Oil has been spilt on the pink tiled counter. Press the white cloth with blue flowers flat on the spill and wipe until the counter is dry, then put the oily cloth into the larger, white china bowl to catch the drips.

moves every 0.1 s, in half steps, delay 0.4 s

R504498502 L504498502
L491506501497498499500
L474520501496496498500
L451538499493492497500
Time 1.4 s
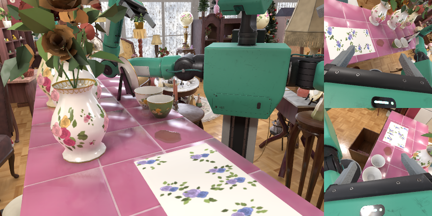C520 R482501497549557434439468427110e434554563 L575503366418550529508460591110e669545387

L433554497491488497500
L423568496488486496500
L423572496487486494500
L427572496487484494500
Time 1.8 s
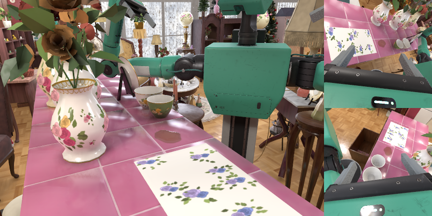C520 R482501497549557434439468427110e434554563 L571506365418551527506461592110e668546387

L432574495487482494500
L435578496485482496500
L435580496485484496500
L439582495486482493500
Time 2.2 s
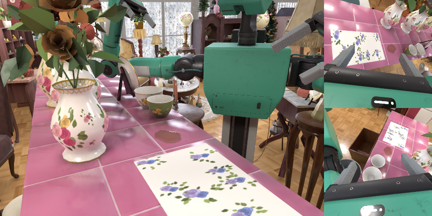C520 R482501497549557434439468427110e434554563 L555520364418556514495470595110e664551386

L441584494486482493500
L446586495484482494500
L449588496484482494500
L456590496484482494500
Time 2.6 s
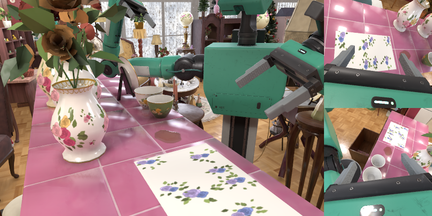C520 R482501497549557434439468427110e434554563 L540537363420560498482480596110e659555385

L462594497485482496500
L471588496488486496500
L480580499493492497500
L490562499496496498500
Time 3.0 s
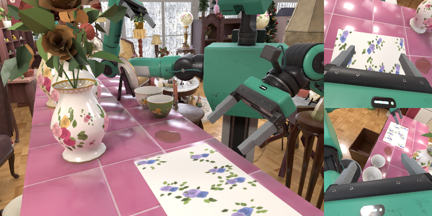C520 R482501497549557434439468427110e434554563 L528556362425563480469492595110e653560385

L497548502
L501526502
L501510502
L503500501
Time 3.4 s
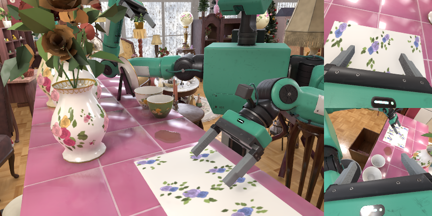C520 R482501497549557434439468427110e434554563 L521575361429563470460499592110e649567386

hold
hold
hold
hold
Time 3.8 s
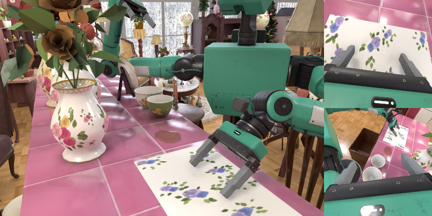C520 R482501497549557434439468427110e434554563 L521580361429563469460500592110e649571386

L505496504
hold
L504496502
hold
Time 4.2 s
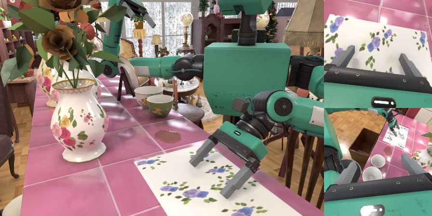C520 R482501497549557434439468427110e434554563 L521580361429563469460500592110e649571386

hold
L498502501500498500500
L494512502
L492522503500498500500
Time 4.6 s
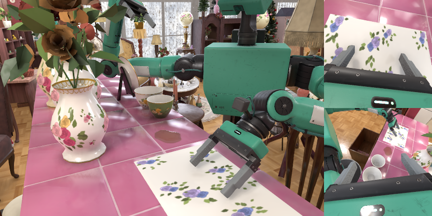C520 R482501497549557434439468427110e434554563 L521580361429563469460500592110e649571386

L497524502
L501520504
L503518508500500500500
L496516519
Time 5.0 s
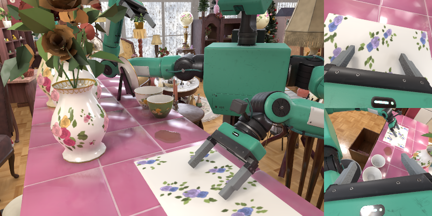C520 R482501497549557434439468427110e434554563 L520581361429563468459500591110e648572386

L486512540501502497500
L477510566502506496500
L470510585501510494500
L466508597501512494500
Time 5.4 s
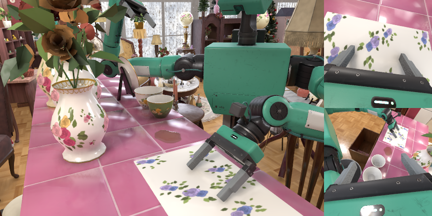C520 R482501497549557434439467427110e434554563 L520582362428561467459500591110e648574387

L467508602501512497500
R503498501 L467506602501514497500
L467506602501516497500
L465506603501516497500
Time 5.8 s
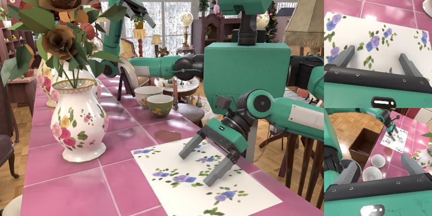C520 R482501497549557434439468427110e434554563 L514583376427562471463500593110e644574387

L465506603501514497500
L468506593501512497500
L471506579501512497500
L477506563501508497500
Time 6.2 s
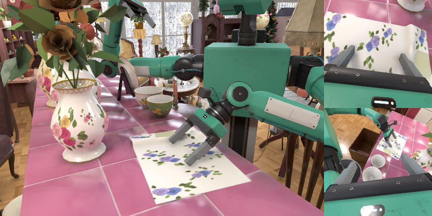C520 R482501497549557434439468427110e434554563 L507583396425563478472500596110e636576388

L485506546501506497500
L491506530501504497490
L495506518499502498490
L499506510499500498490
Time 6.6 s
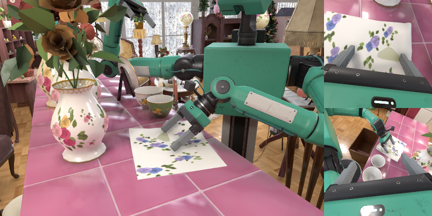C520 R482501497549557434439468427110e434554563 L500583414424563485480500598110e625577390

L500506507501500497490
L501506504501500497490
L501506504499500498490
L501506504500500500490
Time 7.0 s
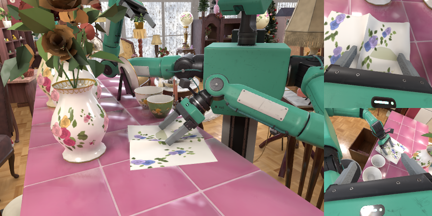C520 R482501497549557434439468427110e434554563 L498583419424563486482500598092e621577391

L501504504500500500490
L501506504499500498490
L502506506501500497490
L502506506501500497490
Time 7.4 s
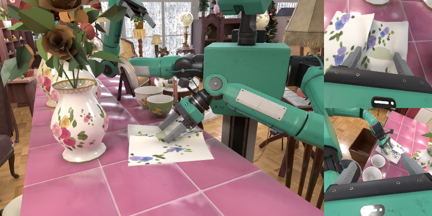C520 R482501497549557434439468427110e434554563 L498583421424564486482500598072e620577391

L502506506499500498490
L502504506499500498490
L502506506501500497490
L501506509501500497490
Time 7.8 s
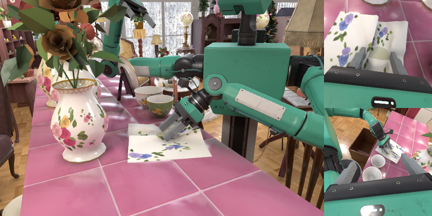C520 R482501497549557434439468427110e434554563 L498583421424564486482500598053e619577391

L503504515500500500490
L509504528500500500490
L518504541501500497490
L534506540501500497490
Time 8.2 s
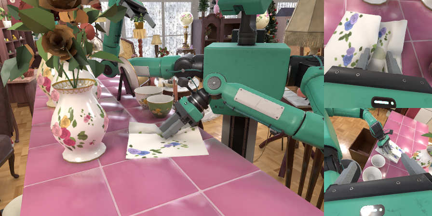C520 R482501497549557434439468427110e434554563 L497583422424564486482500598033e619577391

L554506531500500500490
L564504506502500499494
L555506475501502497495
L528506448
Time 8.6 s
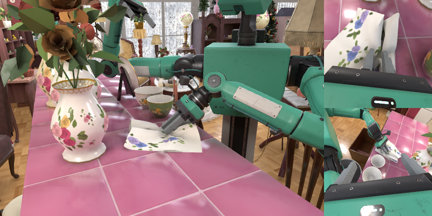C520 R482501497549557434439468427110e434554563 L499583428424564486482500598013e617577392

L494506434
L462506443
L435506467
L427506496
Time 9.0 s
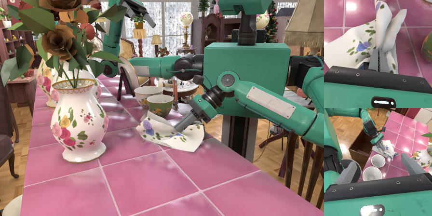C520 R482501497549557434439468427110e434554563 L510583427424563486483500598002e626579390

L438506522
L461506528
L483506518
hold
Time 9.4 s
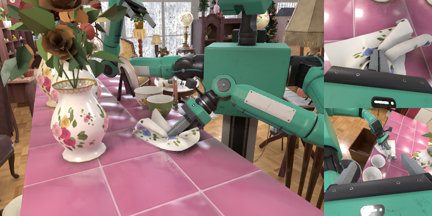C520 R482501497549557434439468427110e434554563 L501583418424564487483500598002e625578390

hold
hold
L499506506502500499497
L498506523
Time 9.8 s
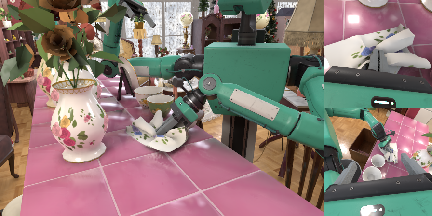C520 R482501497549557434439468427110e434554563 L494583421424564486482501598002e616577392

L499508542
L517508551499500498504
L541508547501500497500
L560508518
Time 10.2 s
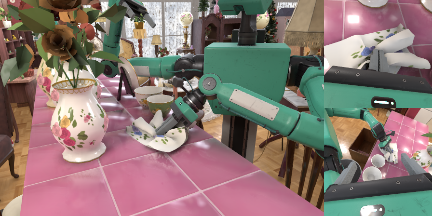C520 R482501497549557434439468427110e434554563 L494583422424564486482500598002e615577392

L566508480
L545510446
L517510424
L479510425
